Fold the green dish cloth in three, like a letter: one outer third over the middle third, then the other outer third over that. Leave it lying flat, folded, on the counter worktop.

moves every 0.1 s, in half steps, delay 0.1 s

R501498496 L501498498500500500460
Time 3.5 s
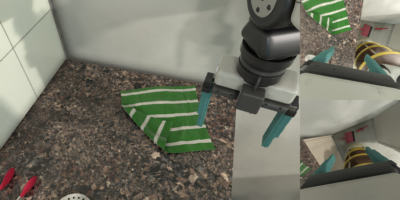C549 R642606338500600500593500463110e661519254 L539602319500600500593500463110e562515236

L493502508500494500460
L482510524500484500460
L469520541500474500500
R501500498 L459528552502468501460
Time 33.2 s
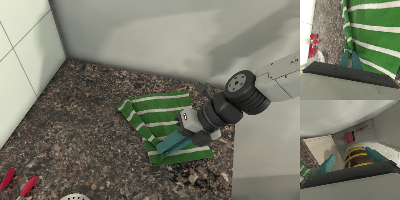C549 R642606338500600500593500463110e661519254 L508652338437577492576564511024e601536309

L492464527506494481500e426458463
L473462548506490473500e394468472
L456468564508488467500e379486486
L446476569511488464500e386508505
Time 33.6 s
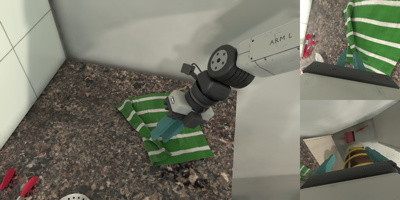C549 R642606338500600500593500463110e661519254 L504646346450586492585550517024e587530303

L444488569511488464500e399530524
L444496569510488466500e403546538
L443504571510488466500
L442510568510488466500
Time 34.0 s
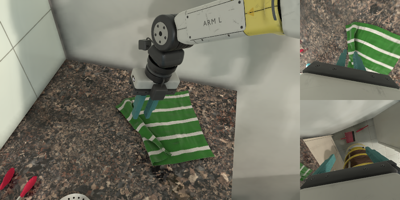C549 R642606338500600500593500463110e661519254 L492643361475597494592525529024e564535307

L448518562510488467500
L457522554509490471500
L471518535506494481500
L488510513503498490500
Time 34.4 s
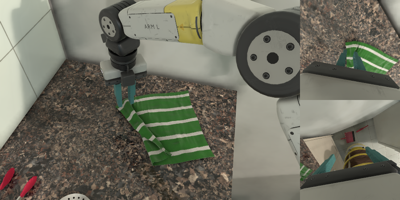C549 R642606338500600500593500463110e661519254 L481647375499600499593502537024e544551315

hold
L502500499502500501500
hold
hold
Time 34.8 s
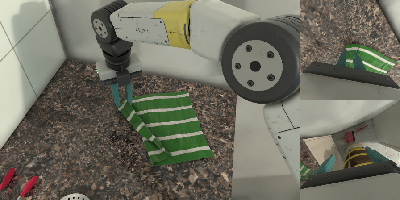C549 R642606338500600500593500463110e661519254 L480648376501600500593499537024e540555316

L501498496
L501500496
L499512498499504502500
L499524498499508502500
L499528498500508500500
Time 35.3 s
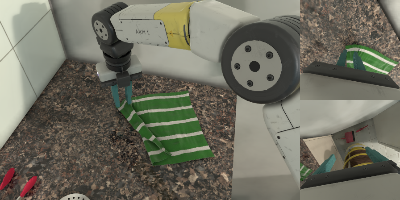C549 R642606338500600500593500463110e661519254 L480650376500600500594500535024e540556317

L497524495500506500500
L499518496
L501512498
L501510498
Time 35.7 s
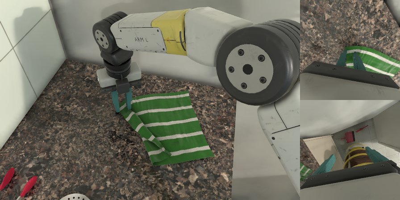C549 R642606338500600500593500463110e661519254 L479655376500600500595500532024e539558318

L501512496
hold
hold
L501504496500502500490
L501504496500502500490
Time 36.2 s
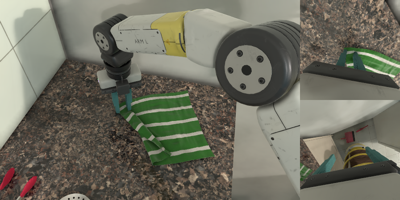C549 R642606338500600500593500463110e661519254 L479656376500600500595500532024e539559318

L501504496499500502490
hold
hold
L501504496500500500493
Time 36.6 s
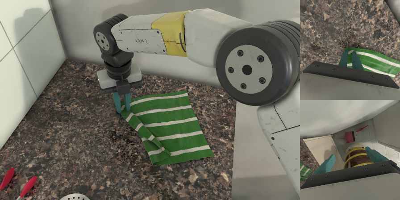C549 R642606338500600500593500463110e661519254 L480656376500600500595500531015e539558318

L501504496500500500493
L499504496500500500493
hold
L501504496
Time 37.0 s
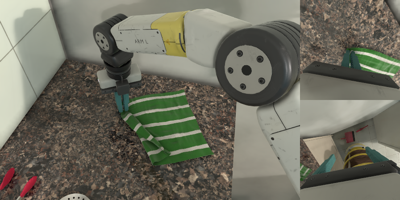C549 R642606338500600500593500463110e661519254 L479656376500600500595500531007e539559318

hold
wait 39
L505490497502502507500
L508468500503504518500
L517446505503506526495
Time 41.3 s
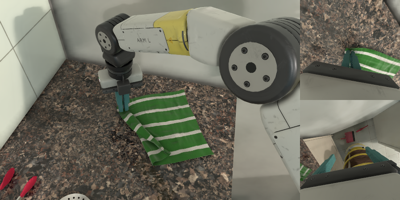C549 R642606338500600500593500463110e661519254 L480655376497600501595503530005e540557318

L529440509503506530500
L540448514503506530500
L547460518504506528500
L550480521504506528500
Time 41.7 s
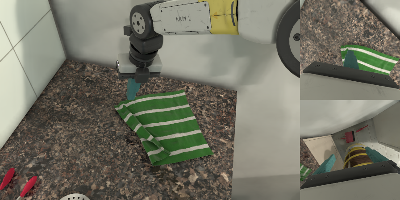C549 R642606338500600500593500463110e661519254 L487644379475597504594523526000e555545315

L551502519502506528500
L549522519502506528500
L545538518504506528500
L537540515504506528500
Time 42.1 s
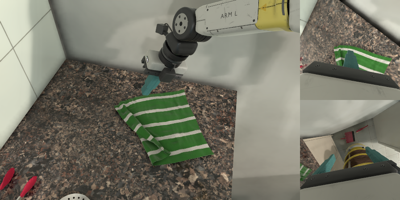C549 R642606338500600500593500463110e661519254 L497646384456589508588541523000e572541316

L530534511503506530500
L521520506503504524500
L510506501
hold
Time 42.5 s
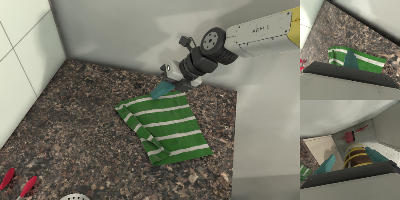C549 R643606338500600500593500463110e661519254 L503653386441580512580556521000e590548323

hold
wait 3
L502498499
hold
hold
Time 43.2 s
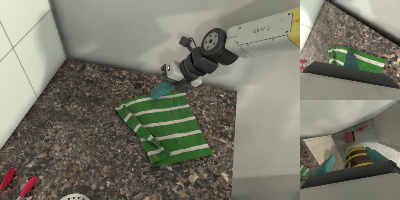C549 R642606338500600500593500463110e661519254 L503653386441580512580556521000e591549323

hold
L495484494498500491530
L488470490498498480500
L474466484495496474500
L466474479496496472500
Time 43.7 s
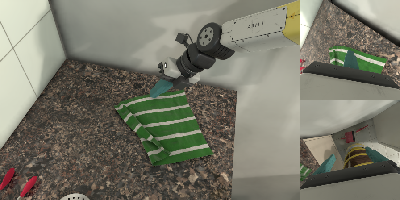C549 R642606338500600500593500463110e661519254 L501649385448585510585549521000e579543319

L459480475497496470500
L458486475495496467500
L456492474495496467500
L456496474497496468500
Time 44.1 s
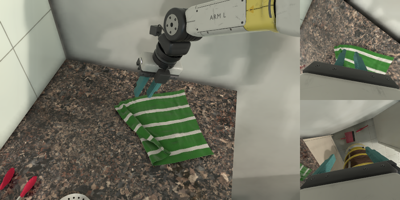C549 R642606338500600500593500463110e661519254 L493646381466594506592532522030e564542315

L456502474497496470500
L458508475497496470500
L463514478496496472500
L472514483496496478500
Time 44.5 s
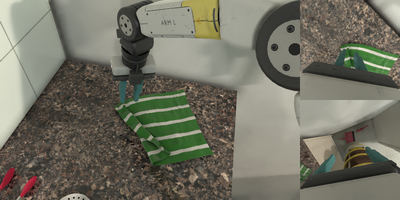C549 R642606338500600500593500463110e661519254 L483646376489599502596510524030e547548314

L486508490500498487500
hold
hold
hold
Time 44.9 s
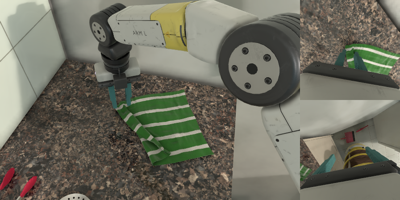C549 R642606338500600500593500463110e661519254 L479649374500600501597500526030e539554314

L500510500498490499500
L499520502499482498500
L499524504501482498500
L499520502501486498500
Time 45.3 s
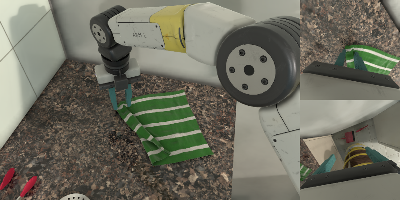C549 R642606338500600500593500463110e661519254 L479652375501600500594499534030e538557316

L500518500500492500500
L501514498500496500500
L503510497
L501508496
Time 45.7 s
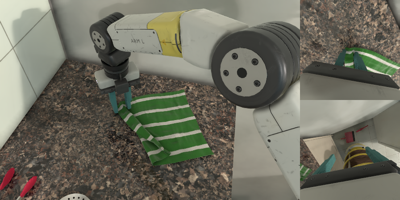C549 R642606338500600500593500463110e661519254 L479656375502600500592499539030e538559317

L501504498
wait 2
L501504496500500500490
L501504496500500500490
L501504496500500500490
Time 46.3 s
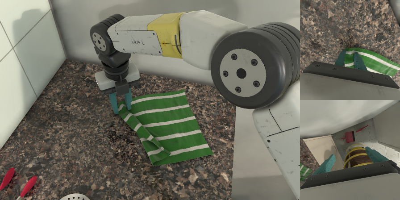C549 R642606338500600500593500463110e661519254 L479656375501600500592499539030e538559317

hold
L503504497501500498490
L502504499501500498490
L502504499500500500491
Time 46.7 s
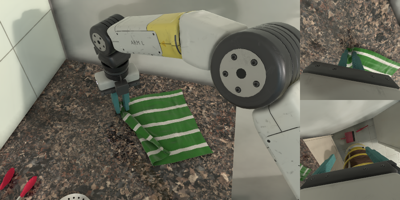C549 R642606338500600500593500463110e661519254 L479656375502600500592498540011e537559317

L503504497500500500495
hold
L501504496
hold
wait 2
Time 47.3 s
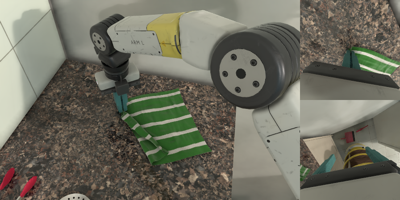C549 R642606338500600500593500463110e661519254 L479656376502600500592498540004e537559317

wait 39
L506482500502504515500
L512460502503508530500e568444497
L523444507506510535500e583436494
L528446511504510535500
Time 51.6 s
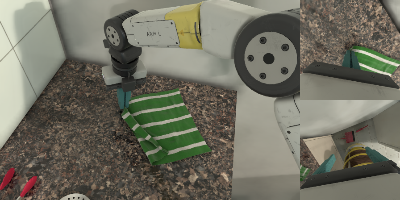C549 R643606338500600500593500463110e661519254 L480651376488599502593511536003e544553317

L535458515504510537500
L542472519504508537500
L544492522504508535500
L544512522502508534500
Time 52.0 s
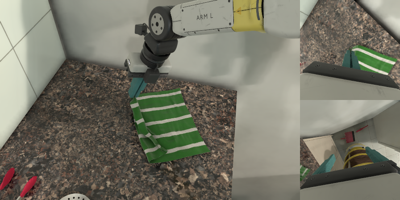C549 R642606338500600500593500463110e661519254 L489644380463592507589534531003e563542315

L540526518502508536500
L537532515504508537500
L530532511504510535500
L522524509505510533500
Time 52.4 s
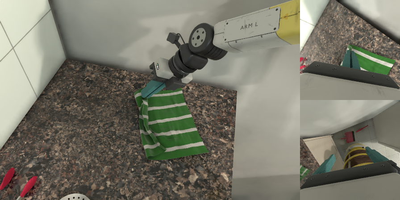C549 R642606338500600500593500463110e661519254 L497650385440579512579555526003e585546321

L511512503502504521500
hold
hold
hold
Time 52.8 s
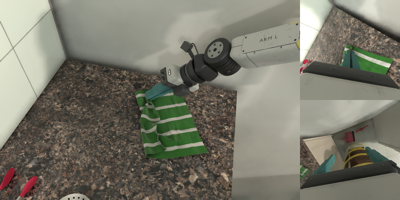C549 R642606338500600500593500463110e661519254 L499653386431571515572564525003e600555326

hold
hold
L501498496502502501511
hold
L501496496500500500500
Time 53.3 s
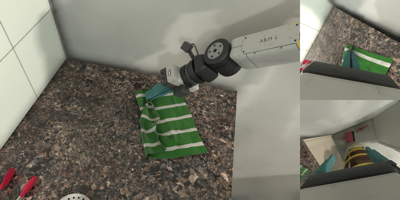C549 R642606338500600500593500463110e661519254 L499653386431571516572564525003e600555326

hold
L501498498
hold
L507494496499500498516
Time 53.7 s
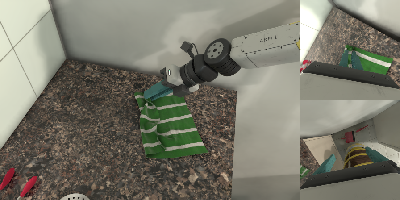C549 R642606338500600500593500463110e661519254 L499653386431571516572564525014e600555326

L517482493495498490500
L529478488491496483500
L533462481486496477500
L540456470481494471500
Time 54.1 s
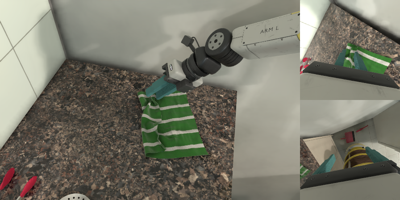C549 R642606338500600500593500463110e661519254 L503649384438578510577559523030e596549323

L541454460480494469500
L536460457482496470500
L528468456485496473500
L519478464489496480500
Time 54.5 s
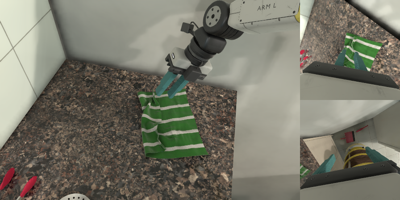C549 R642606338500600500593500463110e661519254 L511640376456590497588544519030e585538313

L510488480495498490500
hold
hold
hold
hold
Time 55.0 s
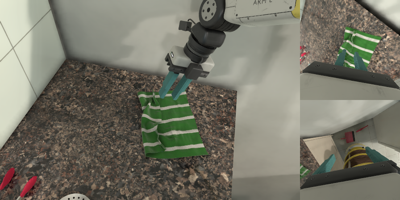C549 R642606338500600500593500463110e661519254 L512638373462592493591538518030e581536311

L499498498
L499500498
L499500496
hold
hold
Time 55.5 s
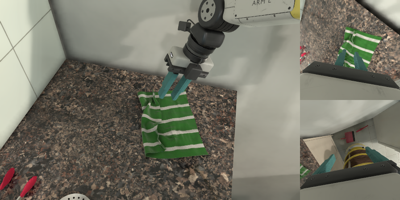C549 R642606338500600500593500463110e661519254 L512638373462592493591538518030e580536311

hold
L488504511500500492470
L472512525503500482500
L458520535506500473500
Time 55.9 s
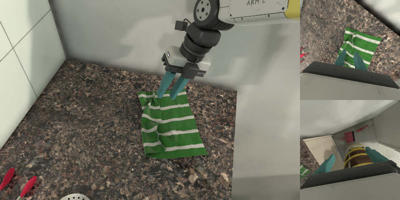C549 R643606338500600500593500463110e661519254 L510639375466594493592535518030e579537312

L454526541506500466500
L455538539507500462500
L460548534509500463500
L477548520509500469500
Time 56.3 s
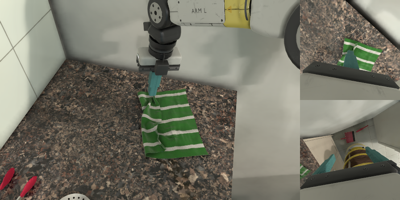C549 R642606338500600500593500463110e661519254 L500647383491600497598510520000e560547319

L491544508507500477500
L500530500504500487500
L502520499501500496512
L508506500
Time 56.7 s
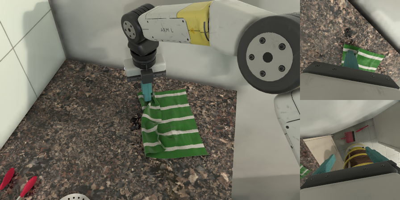C549 R642606338500600500593500463110e661519254 L498655386505600500598495520000e548557321

L513500500499500504524
L515500498
L515500498501500504528
L513500500
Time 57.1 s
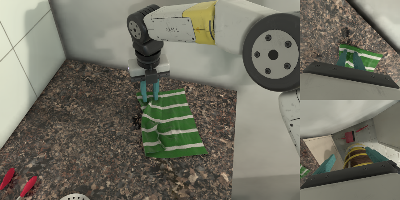C549 R642606338500600500593500463110e661519254 L501656386503600500598497520033e549556322

L513500500499500502512
L515500500
L515500500
L511500499
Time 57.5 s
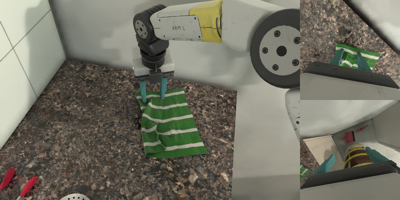C549 R642606338500600500593500463110e661519254 L503656387502600500598499520048e552555322

L505498497
L504486495
L503470489500500500490
L504452472499500502490
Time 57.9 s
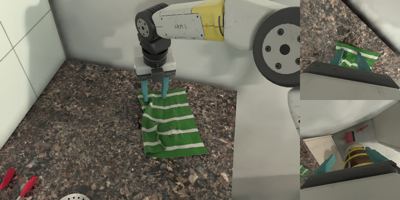C549 R642606338500600500593500463110e661519254 L504654387502600500598498520048e552554321

L506444454499500502481
L508450431
L508464412
L510478405e519444445
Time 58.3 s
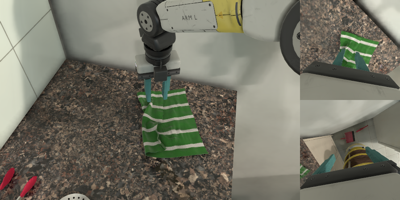C549 R642606338500600500593500463110e661519254 L505644375501600500598499520038e555543313

L513490402
L513502402
L512510403499500502500
L512514420
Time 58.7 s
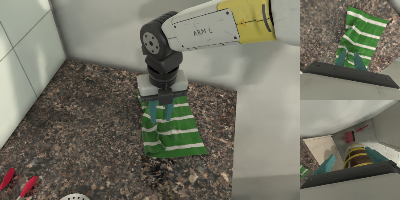C549 R642606338500600500593500463110e661519254 L507643354500600500598500520029e558531300

L510514440
L506510466
L502502486
hold
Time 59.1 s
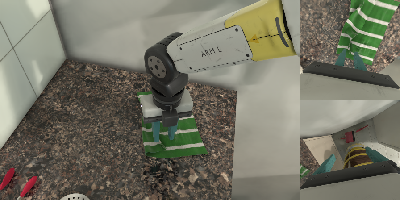C549 R642606338500600500593500463110e661519254 L509646343500600500598500519029e559526292

hold
hold
hold
L502498499
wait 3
L499508496500492500500
L498518491500484500500
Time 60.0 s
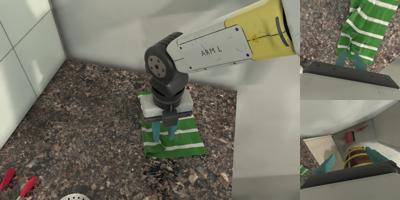C549 R642606338500600500593500463110e661519254 L509646344500600500598500520029e559526292

L498526491500480500500
L498528491500478500500
L500524494500480500500
L501518496502486501500
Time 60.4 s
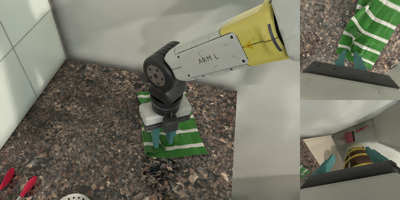C549 R642606338500600500593500463110e661519254 L508652342500600499594500535029e558529296

L501510496502492501500
hold
hold
L501496498500500500472
